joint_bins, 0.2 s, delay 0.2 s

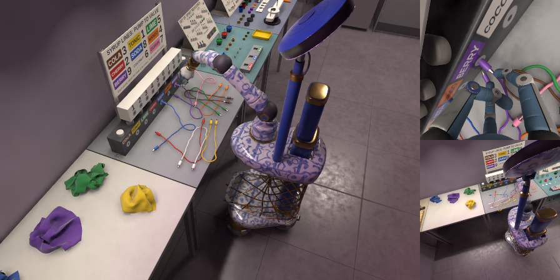R joints -2 45 -39 83 59 46 115, 671 -192 930, 47 4 -88, -88 -8 -47, 26, tips 0 28 102, 15 9 147, -15 9 146. Torso joints 497. Base. Camera -143 1226 2169, 27 -62 -74, -92 -39 -1

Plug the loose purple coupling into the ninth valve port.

105 118 119 151 130 103 152 48 128 128 128 128 128 128 128 128 128 128 128 128 128
